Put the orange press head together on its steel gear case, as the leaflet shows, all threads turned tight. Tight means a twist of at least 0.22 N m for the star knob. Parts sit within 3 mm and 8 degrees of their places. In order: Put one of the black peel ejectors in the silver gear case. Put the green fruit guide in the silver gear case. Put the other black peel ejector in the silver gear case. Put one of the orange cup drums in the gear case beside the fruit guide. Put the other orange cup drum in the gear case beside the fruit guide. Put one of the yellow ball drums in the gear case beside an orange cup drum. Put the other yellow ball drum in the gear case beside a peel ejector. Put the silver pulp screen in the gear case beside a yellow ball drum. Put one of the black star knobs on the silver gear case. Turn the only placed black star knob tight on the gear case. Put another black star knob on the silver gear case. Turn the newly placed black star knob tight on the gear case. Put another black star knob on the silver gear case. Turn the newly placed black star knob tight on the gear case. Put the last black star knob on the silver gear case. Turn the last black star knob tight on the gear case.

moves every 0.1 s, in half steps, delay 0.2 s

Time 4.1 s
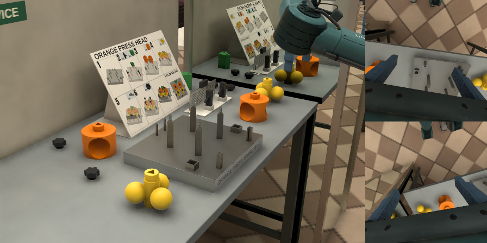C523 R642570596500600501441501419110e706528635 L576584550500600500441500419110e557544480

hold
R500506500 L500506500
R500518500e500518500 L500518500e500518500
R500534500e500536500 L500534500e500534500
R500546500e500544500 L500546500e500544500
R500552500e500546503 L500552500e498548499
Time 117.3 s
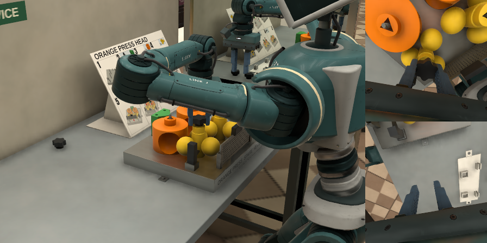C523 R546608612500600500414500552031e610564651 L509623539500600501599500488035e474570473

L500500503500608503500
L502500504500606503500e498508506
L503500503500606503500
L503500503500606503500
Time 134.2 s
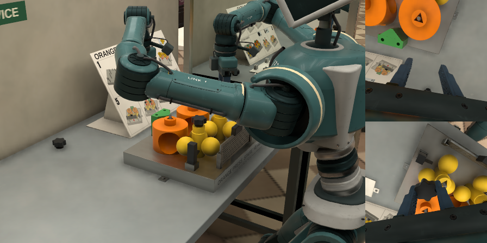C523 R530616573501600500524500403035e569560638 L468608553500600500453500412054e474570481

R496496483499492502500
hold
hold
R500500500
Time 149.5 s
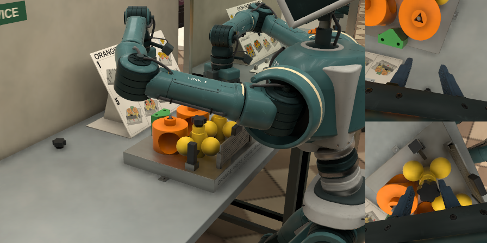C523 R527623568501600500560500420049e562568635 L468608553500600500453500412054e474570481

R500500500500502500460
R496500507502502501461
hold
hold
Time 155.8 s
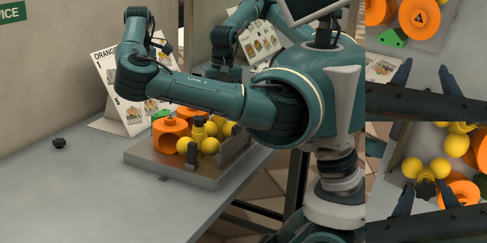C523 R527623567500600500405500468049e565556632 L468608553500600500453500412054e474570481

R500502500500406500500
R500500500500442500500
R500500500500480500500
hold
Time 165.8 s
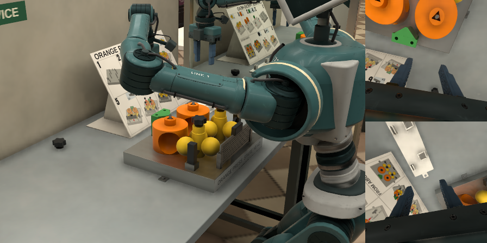C523 R517608642500600500574500433053e592547652 L470608565500600500453500412054e476570493

B507481500
B504489500
hold
hold
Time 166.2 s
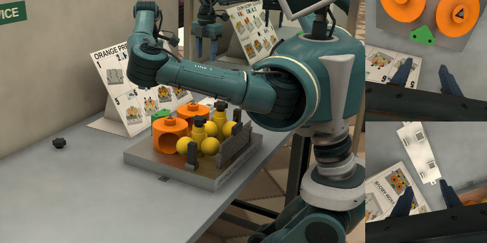C523 R519608654500600500574500433053e594547664 L472608577500600500453499412054e478570504

hold
hold
hold
hold
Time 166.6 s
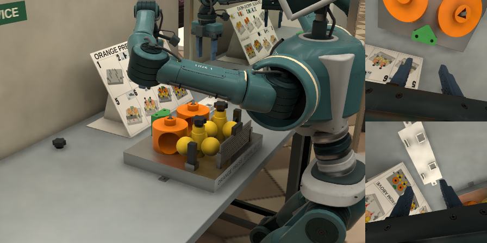C523 R519608654500600500574500433053e594547664 L472608577500600500453500412054e478570505

R506512521500482500506 L489482480
R510526546500462500500e512542529 L477464462e506476468
R513538561500450500500 L469450447e511464457
R515542568500444500500 L466444441e514462456
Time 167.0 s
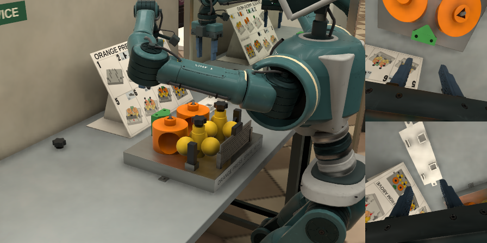C523 R520609656500600500578500437059e595548665 L471607576500600500453500412054e479570504

R515542571500440500500 L469450447e514466462
R515544574499438502500 L476462458e515470471
R517544573499438502500 L487480478e510482482
R517542573500440500500
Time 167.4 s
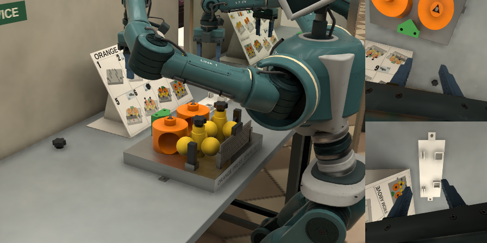C523 R523617671500600500597500474059e598558671 L464595564500600500453500412054e481562494

R517542573502438501500
R515544571502438501500
R517544573500438500500 L500500500
R515542571500440500500
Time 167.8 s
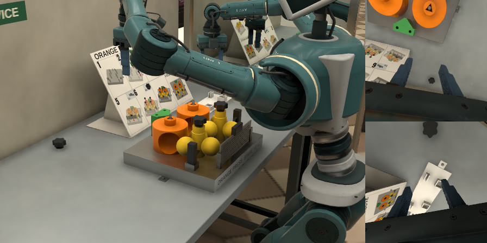C523 R526627687500600500598500521059e601565674 L463593561500600500453500412054e483560492

R517542573500438500500
R516540570500440500500
R513534559500450503500
R509526545500460503500
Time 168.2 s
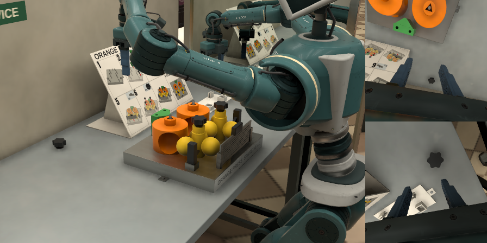C523 R529636703501600500577500563059e599573676 L463593561500600500453500412054e482560492

R505516525500478500500
R501506508501494498500
hold
R500498500
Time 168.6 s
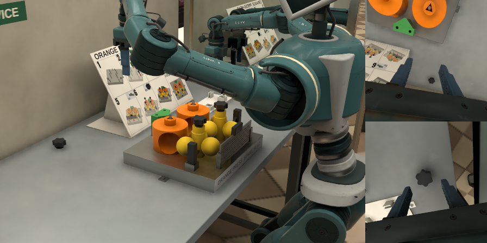C523 R531642713500600499556500583059e597577676 L463593561500600500453500412054e482560492

hold
hold
R497518497
R494536495499502502500
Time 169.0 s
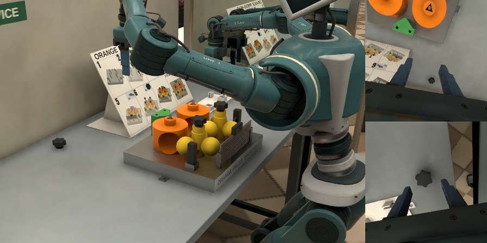C523 R531642713500600500556500583059e597577676 L463593561500600500453500412054e482560492

R494542495
R497540497
R498536499
R500530500
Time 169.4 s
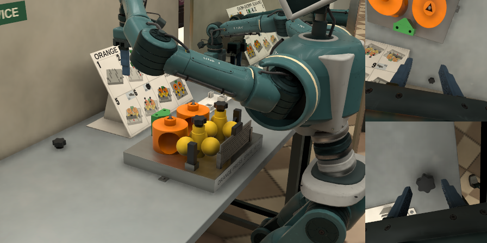C523 R530650712500600499556501583059e596580676 L463593561500600500453500412054e482560492

R500520500
hold
hold
R500498500500500500460
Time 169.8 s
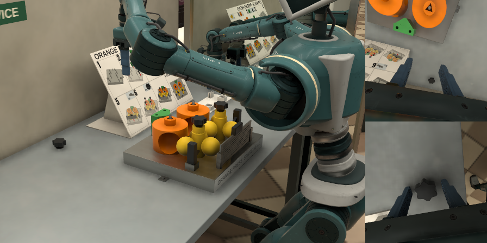C523 R530655712500600499556501583059e595583676 L463593561500600500453500412054e482560492

R500500500500500500460
R500500500500500500460
R500500500500500500460
R500500500500500500460
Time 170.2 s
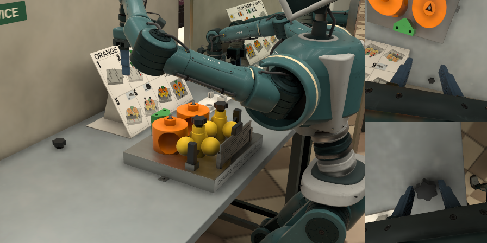C523 R530655712500600500556501583044e595583676 L463593561500600500453500412054e482560492

hold
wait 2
R500470494500498500500
R497442485500492500500e513468500
R491438455500474500500e520458499
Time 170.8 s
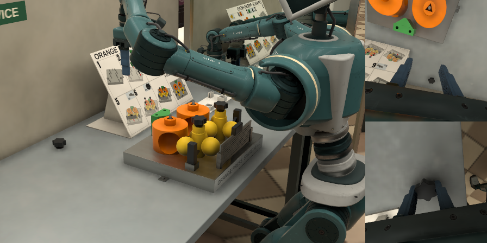C523 R530655712500600500556501583035e595583676 L463593561500600500453500412054e482560492

R486454424500456500500
R480466406500446500500
R480472398500442500500
R481474396499440502500
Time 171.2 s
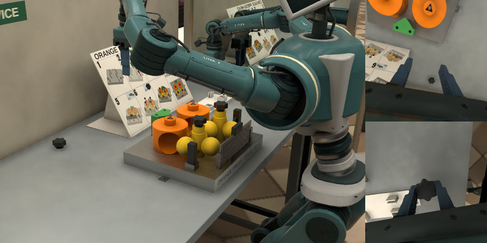C523 R529644703500600500540500592035e599575676 L463593561500600500453500412054e482560492

R481474396497440500500
R478476397497440500500
R478476397500440500500e477480490
R480474398500440500500e474476488
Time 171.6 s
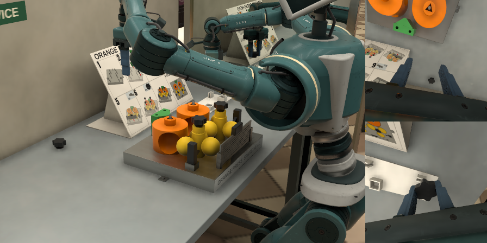C523 R524637677500600500489500599035e599571676 L463593561500600500453500412054e482560492

R481474396497440500500
R481474396497442500500
R480474398500442500500
R480474398500440500500
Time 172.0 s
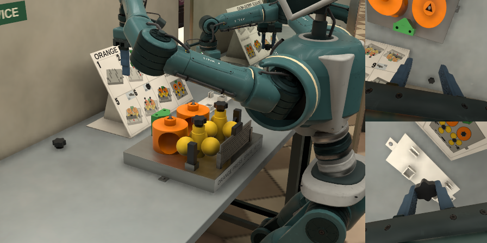C523 R521633657500600500451500587035e594567674 L463593561500600500453500412054e482560492

R481476396497440500500e448482474
R481476396497442500500e445480468
R478474397499440502500e442480463
R480474398500440500500
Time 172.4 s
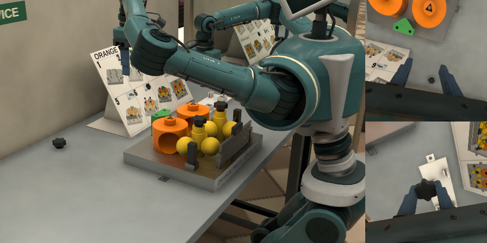C523 R517627634500600500417500556035e584564669 L463593561500600500453500412054e482560492

R481474396500442500500
R483476398499442502500
R480476398499440502500
R480474398500442500500
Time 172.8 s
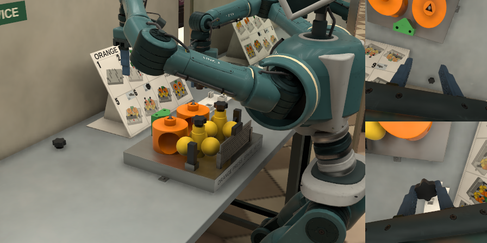C523 R513622611500600501401500514035e571560660 L463593561500600500453500412054e482560492

R481476399500444500500
R484480417499452502500
R489484440499464502500e471494457
R493490465497480500500e484492470
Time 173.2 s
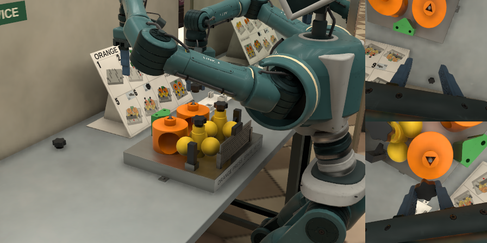C523 R509616588500600501405500469035e557559647 L463593561500600500453500412054e482560492

R496496483500490500500e493496486
hold
R498500499
R500500500
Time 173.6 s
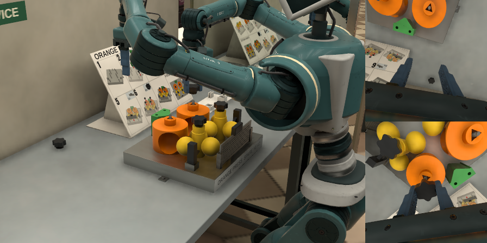C523 R507614579500600500413500451035e553558640 L463593561500600500453500412054e482560492

hold
R500502500500500500507
R502514501
R504528501
R503528500
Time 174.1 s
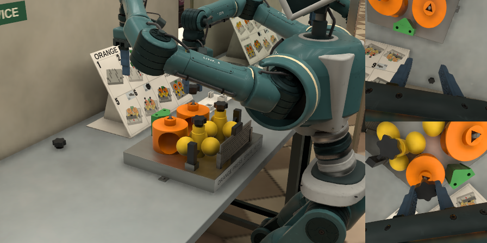C523 R507615579500600500413500452035e553558640 L463593561500600500453500412054e482560492

R501524498
R500522500
R500518500500508500500
R500510500500546500500
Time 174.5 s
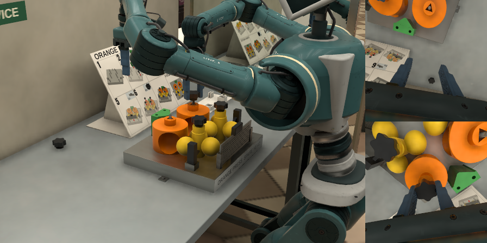C523 R507620579500600500413500452036e552560640 L463593561500600500453500412054e482560492

R500504500500588500500
R500502500500606500500e508474491
R498502499500608500500
R498502499500608500500
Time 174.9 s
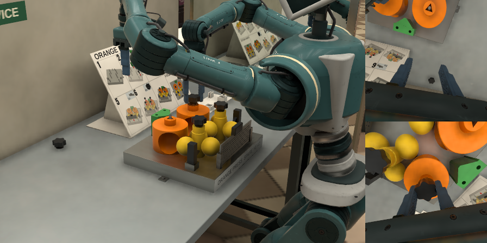C523 R507622579500600500401500484036e552560640 L463593561500600500453500412054e482560492

R498502499500608500500
R498502499500608500500e507470485
R498502499500608500500
R498502499500608500500
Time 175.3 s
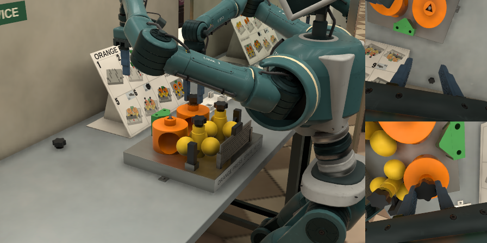C523 R507622579500600500421500562036e554554638 L463593561500600500453500412054e483560492

R500502497500608500500e508468478
R500502497500608500500
R500502497498608499500
R500502497498608499500
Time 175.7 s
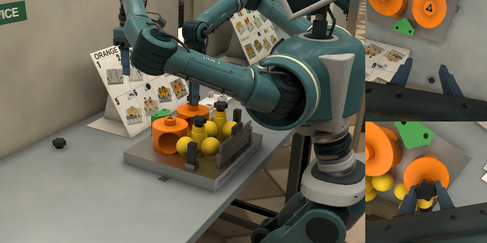C523 R507622579500600500492500600036e556547634 L463593561500600500453500412054e482560492

R500500497498610499500e512466465
R500500497500606497500
R500500497501608498500
R501500496501606498500
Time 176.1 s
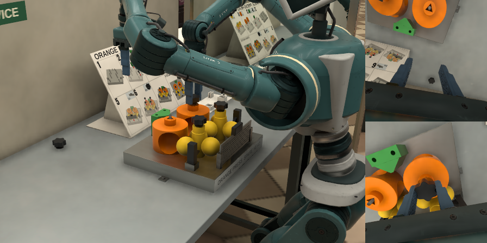C523 R507623579500600500575500566036e559538626 L463593561500600500453500412054e482560492

R501500496501600498500
R501500496498564499500
hold
hold
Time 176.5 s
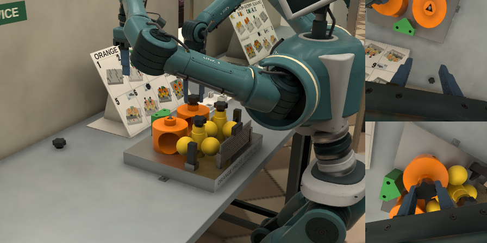C523 R507623579499600500600501502036e561534620 L463593561500600500453500412054e482560492

hold
R501500496500500500513
hold
hold
hold
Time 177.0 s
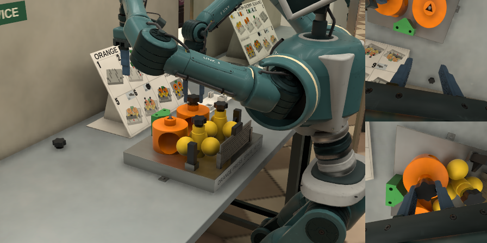C523 R507623579499600500600501492036e562533619 L463593561500600500453500412054e482560492

R500500500500474500500
R500500500500432500500
R499500502500404500500
R499500504500396500500
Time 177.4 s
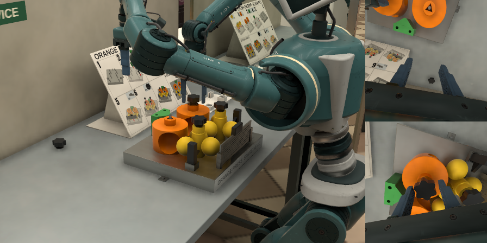C523 R507623579499600500600500507049e560535622 L463593561500600500453500412054e482560492

R500500503500396500500
R500500500499396502500
R499500502499394502500
R499502502502396501500e490526521
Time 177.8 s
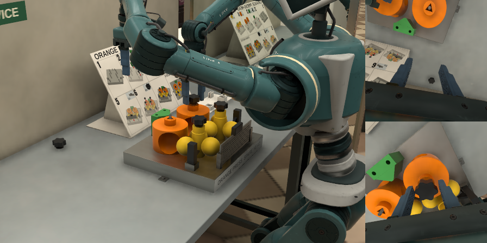C523 R507623579500600500572500569049e558540628 L463593561500600500453500412054e482560492

R499502502502396501500
R500500500500394500500
R502500501500396500500
R500502503499396502500
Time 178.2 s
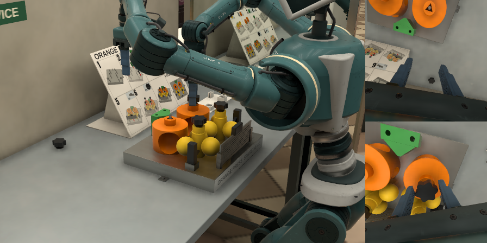C523 R507623579500600501490499599049e555549635 L463593561500600500453500412054e482560492

R500502500500394500500e494524513
R500500500500394500500
R500500500500396500500
R500502503500396500500
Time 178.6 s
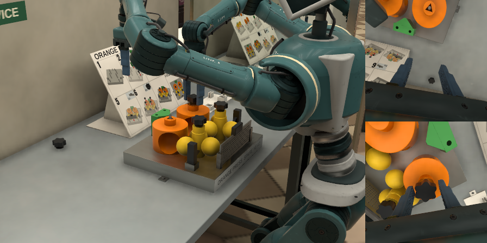C523 R507623579500600500428500569049e554553638 L463593561500600500453500412054e482560492

R500500500500396500500
R500500500500396500500
R500500500500396500500e495520506
R500502500500394500500
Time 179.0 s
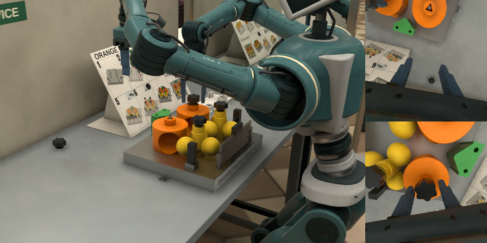C523 R507623579500600500400500496049e552559640 L463593561500600500453500412054e483560492

R500500500500394500500
R499500502500394500500
R502502501500396500500e496514502
R500502500500396500500
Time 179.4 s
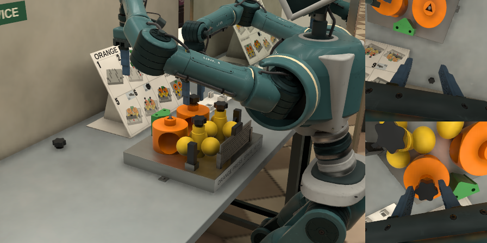C523 R507623579500600500434500425049e551564642 L463593561500600500453500412054e483560492

R500500500500394500500
R500500500500394500500
R500500500500420500500
R502500501500460500500
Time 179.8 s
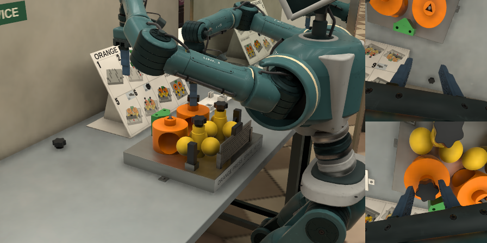C523 R507623579500600500508500400049e550568642 L463593561500600500453500412054e482560492

R500500500
hold
R500500500500502500460
R500500500500502500460
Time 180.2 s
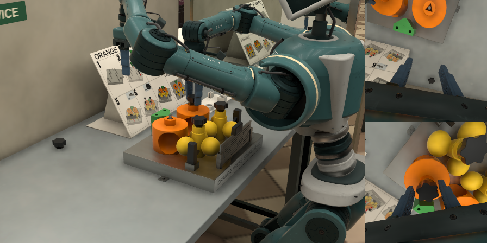C523 R507623579500600500544500410049e550570643 L463593561500600500453500412054e482560492

R500500500500500500460
R499500502500500500461
hold
hold
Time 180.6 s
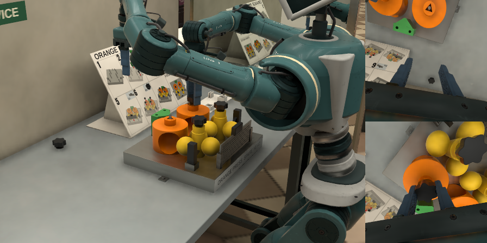C523 R508623579500600500544500410035e550570643 L463593561500600500453500412054e482560492

R497500503500524500500
R497500503500568500500
R497500503501598498500e505476497
R496500505501604498500
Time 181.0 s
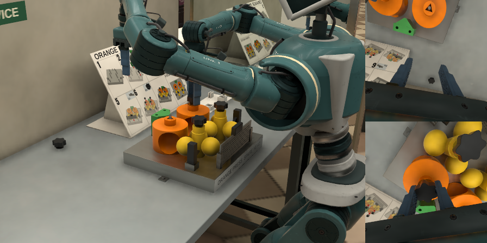C523 R508623579500600500522500402035e550570643 L463593561500600500453500412054e482560492

R498500506501608498500
R498500506501608498500
R498500506501610498500
R498500506501608498500
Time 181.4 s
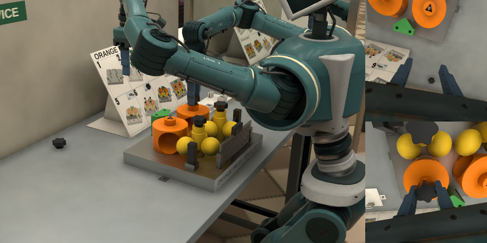C523 R508623579500600500454499411035e551566642 L463593561500600500453500412054e482560492

R498500506501608498500e507474492
R498500506501608498500
R499500504501606498500
R499500504500608497500
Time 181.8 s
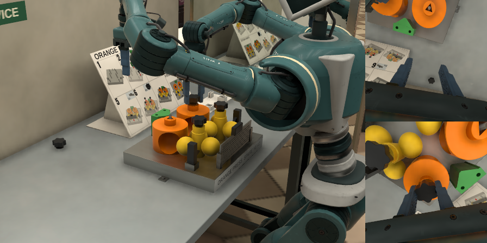C523 R507623579499600500404499472035e552561641 L463593561500600500453500412054e482560492

R500498506500606497500e508472491
R500498506500608497500
R502498504500606497500
R502498504500608497500
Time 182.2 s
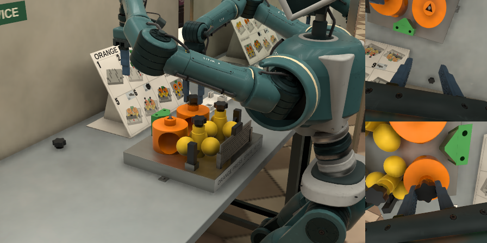C523 R507623579499600500413499549035e553556639 L463593561500600500453500412054e483560492

R502498504500608497500e510468485
R502498501498608499500
R502498501498608499500
R503498500498606499500
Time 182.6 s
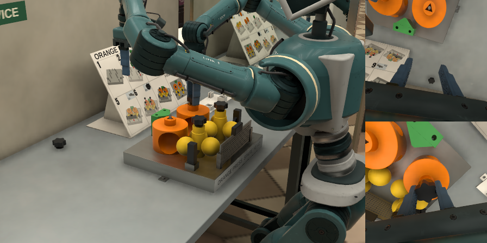C523 R507623579499600501476499597035e555550636 L463593561500600500453500412054e482560492

R503498500498608499500
R503498500498606499500e512468474
R503498497498608499500
R503498497498606499500
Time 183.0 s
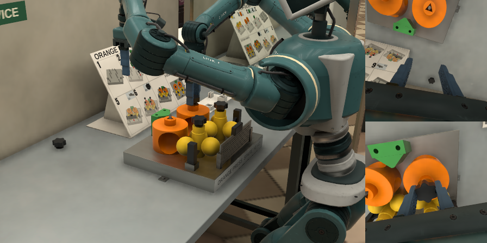C523 R507623579499600501553499585035e557544631 L463593561500600500453500412054e482560492

R503498497498606499500
R503498497498606499500
R501498496498582499500
R501498496498540499500
